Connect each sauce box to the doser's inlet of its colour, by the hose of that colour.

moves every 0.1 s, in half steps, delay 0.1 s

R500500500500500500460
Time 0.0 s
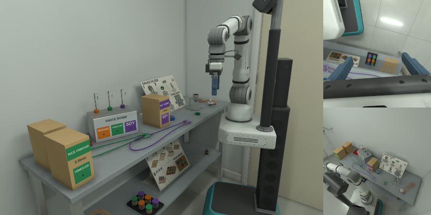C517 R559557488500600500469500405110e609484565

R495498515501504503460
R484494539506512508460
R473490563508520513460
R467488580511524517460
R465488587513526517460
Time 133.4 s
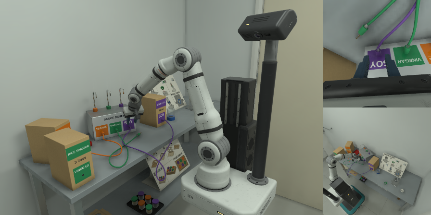C517 R449618560476585548411500455034e525520485

R480538533500492500500
R486536527500494500500
R489528519
R495514509
hold
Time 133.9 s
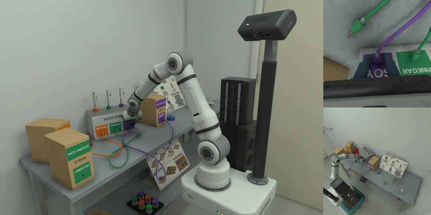C517 R444628568473585546414500449034e518524493

hold
R500500500
R500500500500500500466
hold
hold
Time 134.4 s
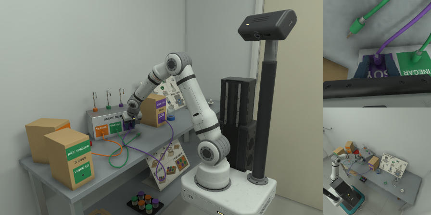C517 R444629569473585546414500449029e518525494

hold
R500500500
hold
R499500504
R495500509
R493500513
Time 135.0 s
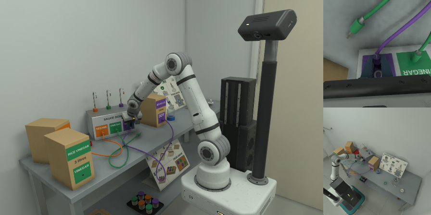C517 R444629568473585546414500449015e518525494

hold
hold
hold
R496500505
R499500502502500501519
hold
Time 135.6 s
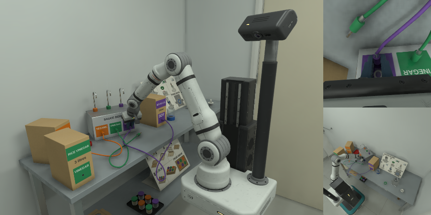C517 R444628569473585545414500449015e517525494

hold
R500500500
hold
hold
R501496498
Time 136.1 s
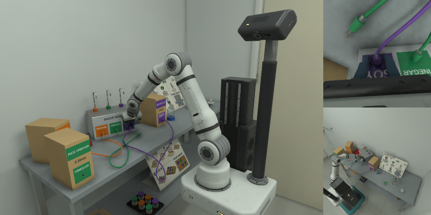C517 R444629569473585546414500449034e517525494

R507474486
R516452474500502500500
R522452468498512499503
R524470468496522499500
R521492476496528499500
